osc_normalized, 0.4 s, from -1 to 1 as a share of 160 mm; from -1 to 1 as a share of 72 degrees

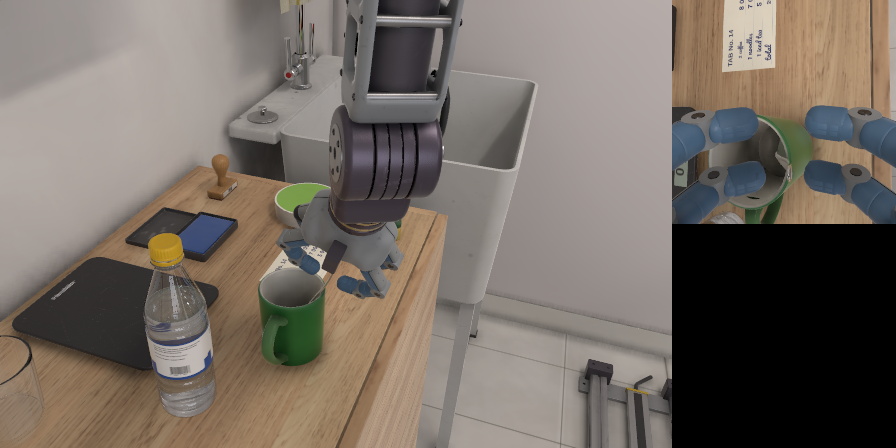R 623 -233 946, 31 -46 -83, -94 -3 -34, 25, tips 18 -21 130, 18 20 130, -18 20 130, -18 -20 130. Base. Camera 439 304 1359, 27 -80 -53, -94 -33 2

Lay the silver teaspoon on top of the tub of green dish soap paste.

[0.002, -0.009, -0.014, 0.000, 0.000, 0.000, 0.71, 0.000, 0.019, 0.004, 0.000, -0.029, 0.000, 0.000, -0.029, 0.000, 0.000, 0.029, 0.000, 0.000, 0.000, 0.000]
